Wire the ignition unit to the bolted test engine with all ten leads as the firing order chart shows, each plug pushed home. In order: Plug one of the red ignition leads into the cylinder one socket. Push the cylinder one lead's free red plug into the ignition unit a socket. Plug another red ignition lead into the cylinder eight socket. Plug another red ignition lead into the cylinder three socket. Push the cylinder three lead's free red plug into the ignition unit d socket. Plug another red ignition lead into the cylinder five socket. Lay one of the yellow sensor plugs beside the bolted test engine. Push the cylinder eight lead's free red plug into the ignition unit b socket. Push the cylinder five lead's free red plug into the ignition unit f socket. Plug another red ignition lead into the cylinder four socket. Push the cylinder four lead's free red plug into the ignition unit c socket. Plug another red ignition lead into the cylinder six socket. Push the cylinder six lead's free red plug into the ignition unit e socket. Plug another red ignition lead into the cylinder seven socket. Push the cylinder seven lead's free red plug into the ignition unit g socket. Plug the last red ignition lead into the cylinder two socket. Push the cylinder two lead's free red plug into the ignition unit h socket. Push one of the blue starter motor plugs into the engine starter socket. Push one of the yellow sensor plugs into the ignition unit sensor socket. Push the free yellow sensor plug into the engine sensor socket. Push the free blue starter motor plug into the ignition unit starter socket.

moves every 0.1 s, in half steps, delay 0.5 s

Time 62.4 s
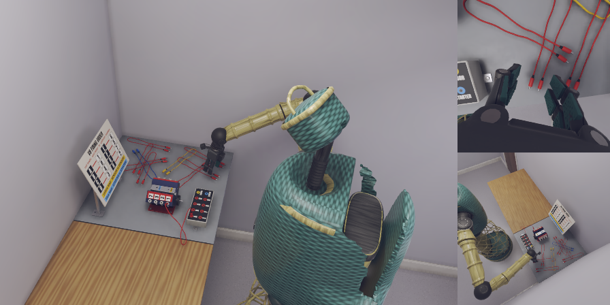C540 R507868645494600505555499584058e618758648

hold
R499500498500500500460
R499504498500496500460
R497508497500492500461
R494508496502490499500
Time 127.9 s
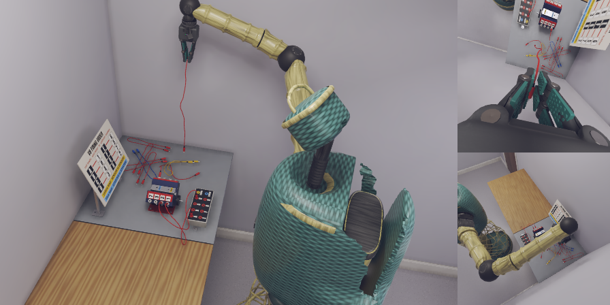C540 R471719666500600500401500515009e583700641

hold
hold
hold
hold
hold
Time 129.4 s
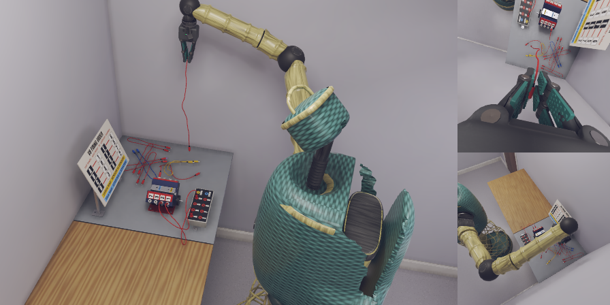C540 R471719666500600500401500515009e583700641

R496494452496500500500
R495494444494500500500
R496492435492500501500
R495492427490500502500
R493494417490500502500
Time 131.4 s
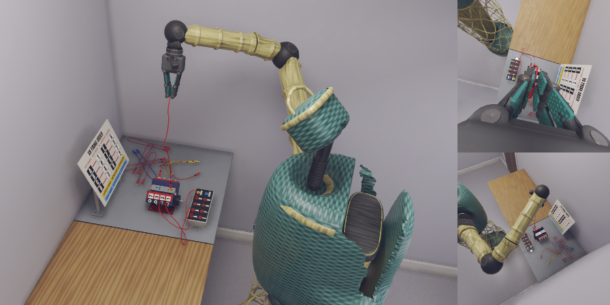C540 R459720581495595469401500515009e573694637

R470568398484500502500
R472574403484500504500
R475580415484500504500
R476584428486502503500
R477588442486502503500
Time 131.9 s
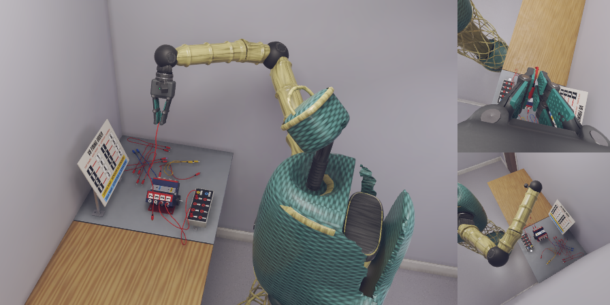C540 R452733551494589456401501515009e561694634

R479588452488500503500
R482584466490500502500
R483580479490500502500
R486582493491500504500
R490584508493500503500
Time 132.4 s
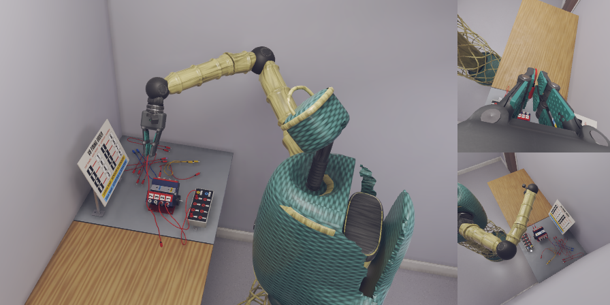C540 R445754530492583445401500515009e548701632

R494588528494502500500
R495594547494500500500
R499600563494500502500
R501604573496500501500
R502602577496500501500
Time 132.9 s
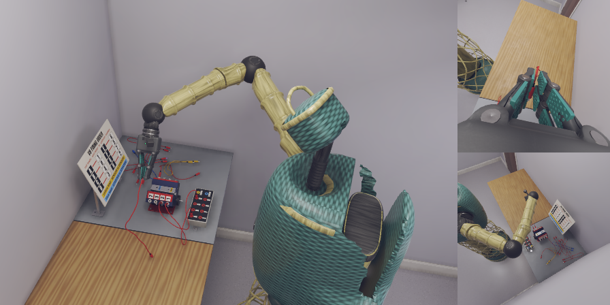C540 R441776526491578438401500514009e542714634

R502602577496500501500
R504604574496500501500
R505606571496500500500
R504608565496500500500
R503608557496500501500
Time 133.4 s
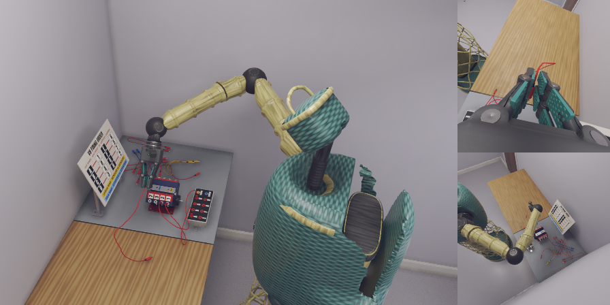C540 R441803543491575434401500514009e548731640

R502602542
R502592532498502501500
R502574521
R501554513
R500532506
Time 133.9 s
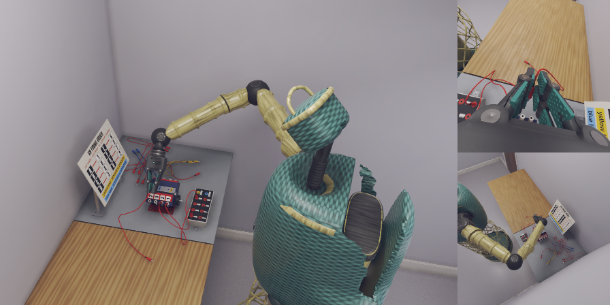C540 R442832561491571430401500514009e553749643

R501516504
hold
R500500500
hold
hold
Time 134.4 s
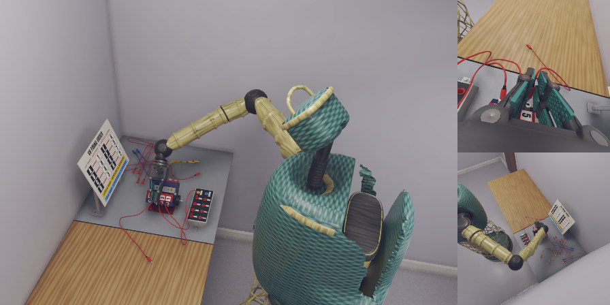C540 R443850567490570430401500514009e552758642

hold
hold
R501500502
R501502504
R502502506
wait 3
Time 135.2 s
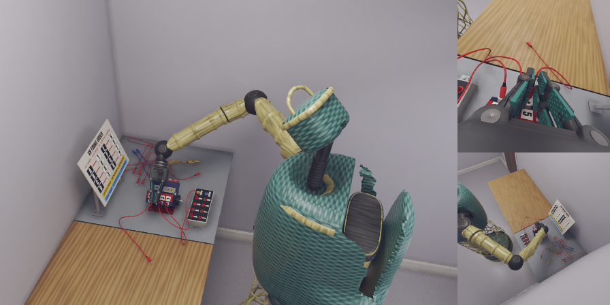C540 R443850567490571430401500514009e552758642

R499500498
R497502497
R496504495
R493504494501498502500
R495504498
R499506503
R502506506
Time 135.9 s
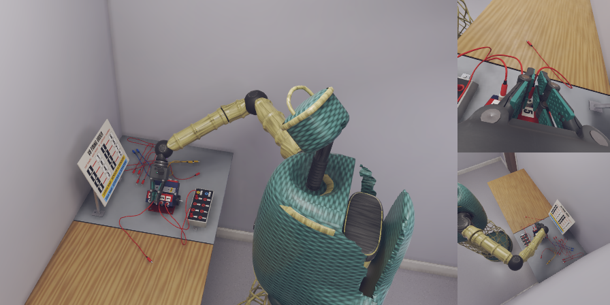C540 R443851568490571430401500514009e553758642

R502506506e500496500
R501508508
R502508510
R502510510
R501512513
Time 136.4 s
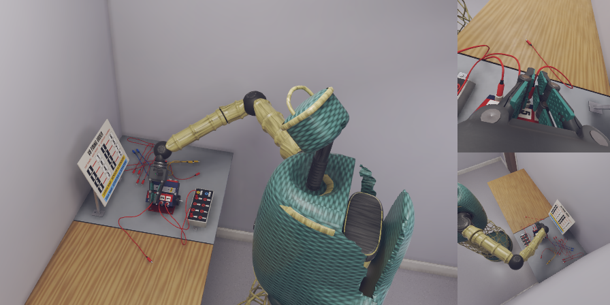C540 R442852568490570430401500514009e552760642

R501514514
R501516514
R501512513
R500500500500500500500
R500500500502500499500
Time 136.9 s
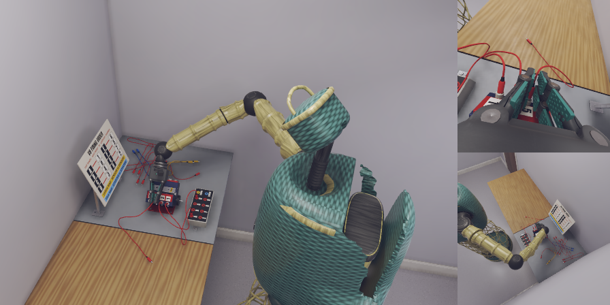C540 R442853569490570429401499513009e551760642

hold
hold
hold
hold
R501500502502500499510
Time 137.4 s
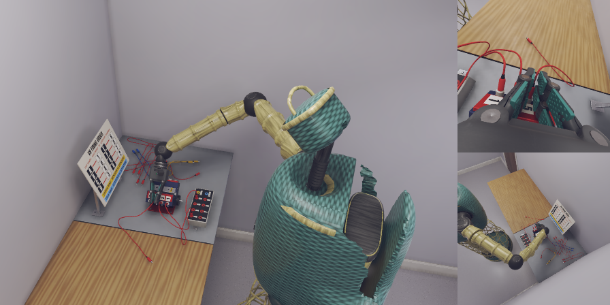C540 R442854570490570429401499513009e552760642

R501500502502502499507
hold
hold
hold
hold
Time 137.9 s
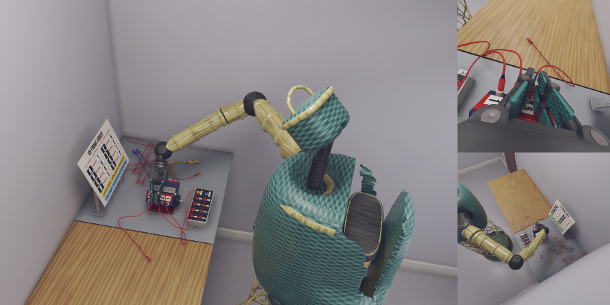C540 R442854570490570429401499513009e551760642

hold
R501494502
R500488506
R503474512502500499500
R505464517506500498500
R511460534514502497500
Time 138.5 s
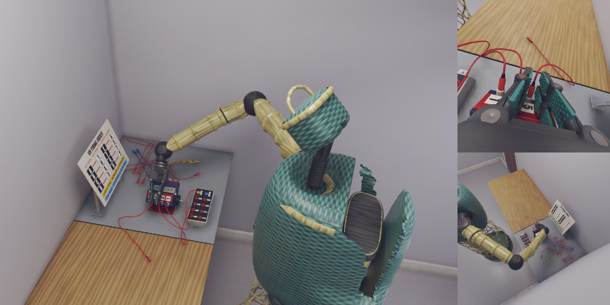C540 R443854570490571430401500514016e552759642

R521464552521502494500
R530474581532506489500
R538488601540510486504
R541496615540518482500
R544500622537528479507
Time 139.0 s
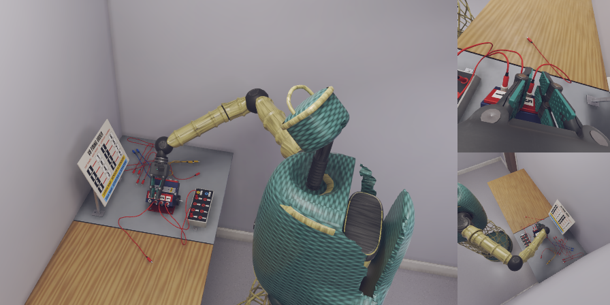C540 R444847575490574434401500515016e555754644

R544500622532540479500
R545500624526548479507
R545500624522554480500
R545502624520556481507
R544504622519558484500
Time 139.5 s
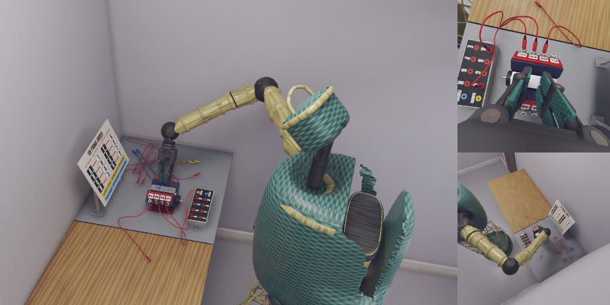C540 R454844602494592461405507530026e564740646

R541508619520560486508
R541522615518560486500
R540538611515562490507
R537558604512564493500
R536572597510564494505
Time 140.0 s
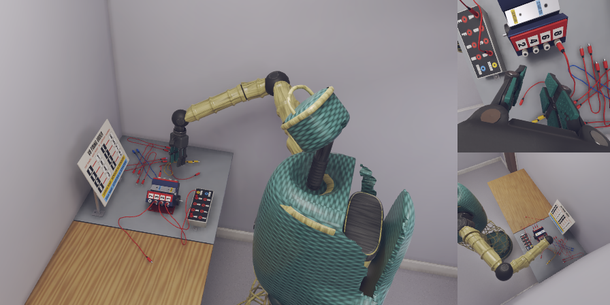C540 R466844635497598482432511572039e576734648

R532582586509558496500
R526582571508550499500
R520574550506538500500
R513562533506524498500
R506546515504512499500
